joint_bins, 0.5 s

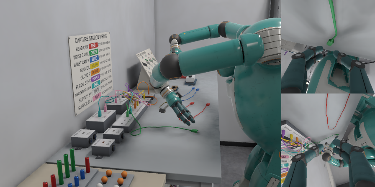R joints 67 91 -64 92 -33 77 16, 415 -309 1004, -12 74 -67, -97 7 25, 23, tips 0 -21 145, 12 19 147, -12 19 147. L joints 88 22 -90 76 -62 103 -24, 304 54 850, -68 31 -67, -18 -95 -26, 26, tips 0 22 146, 12 -21 147, -12 -21 146. Torso joints 473. Base. Camera 201 1284 1275, 25 -94 -24, -97 -25 -3

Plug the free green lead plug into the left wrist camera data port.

128 128 128 128 128 128 128 46 128 128 128 128 128 128 128 128 128 126 126 127 127 126 127 127 48 128 127 128 128 129 128 128 129 128 128 128 128 128
